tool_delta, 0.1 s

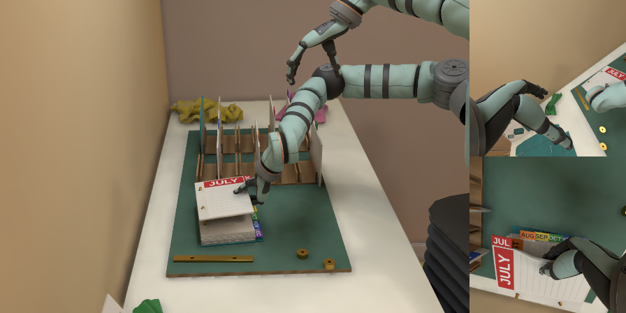R -12 705 1240, -79 37 48, 29 93 -23, 0, tips 11 36 104, 19 44 104, 6 47 107. L 148 356 1088, 0 100 0, 97 0 23, 81, tips 13 10 103, 18 -89 104, 3 -90 105. Base. Camera 800, -1 44 90, 100 3 0

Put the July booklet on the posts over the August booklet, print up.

R500505502497501498500t509535478i496483490m497476483 L500500500
